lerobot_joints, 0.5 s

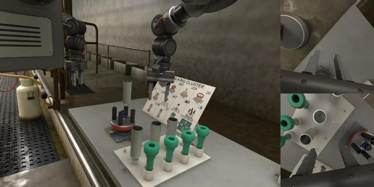R joints 98 26 -115 96 -67 5 -46, 536 -217 235, -1 1 -100, -43 90 1, 54. L joints 96 34 -116 105 -67 -1 75, 500 260 214, 0 0 -100, 99 11 0, 35. Torso joints 895. Base. Camera -111 -530 460, 81 51 -29, 55 -83 7
{"right_j1.pos": 97.7, "right_j2.pos": 26.3, "right_j3.pos": -115.2, "right_j4.pos": 96.2, "right_j5.pos": -67.5, "right_j6.pos": 5.3, "right_j7.pos": -46.4, "right_grip.pos": 50, "left_j1.pos": 95.5, "left_j2.pos": 34.3, "left_j3.pos": -115.6, "left_j4.pos": 104.8, "left_j5.pos": -67.1, "left_j6.pos": -1.2, "left_j7.pos": 75.5, "left_grip.pos": 32, "t1.pos": 895.1, "forward.pos": 0.0, "left.pos": 0.0, "turn_left.pos": 0.0}

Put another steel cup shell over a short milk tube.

{"right_j1.pos": 89.8, "right_j2.pos": 31.3, "right_j3.pos": -118.3, "right_j4.pos": 85.6, "right_j5.pos": -61.9, "right_j6.pos": 2.3, "right_j7.pos": -56.6, "right_grip.pos": 50, "left_j1.pos": 95.5, "left_j2.pos": 34.4, "left_j3.pos": -115.6, "left_j4.pos": 104.7, "left_j5.pos": -67.1, "left_j6.pos": -1.2, "left_j7.pos": 75.3, "left_grip.pos": 32, "t1.pos": 895.4, "forward.pos": 0.0, "left.pos": 0.0, "turn_left.pos": 0.0}
